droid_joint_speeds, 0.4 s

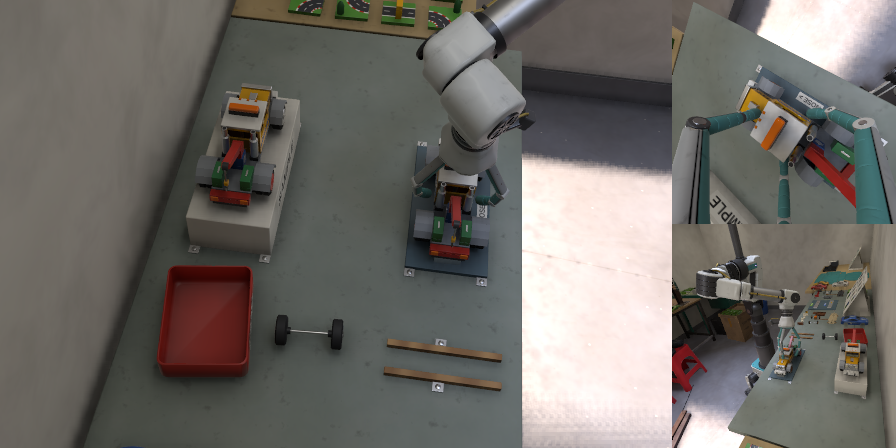R joints 103 47 -119 105 -106 83 135, 499 -294 65, 10 -37 -92, -24 89 -39, 79, tips 0 -46 200, 39 23 200, -39 23 200. Torso joints 362. Camera 372 553 1016, 22 -58 -79, -92 -39 3

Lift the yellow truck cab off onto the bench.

[0.00, 0.00, 0.00, 0.01, 0.00, 0.01, 0.01, 0.52, 0.000, 0.000, 0.000, 0.000, 0.000, 0.000, 0.000, 0.000, 0.000, 0.000]
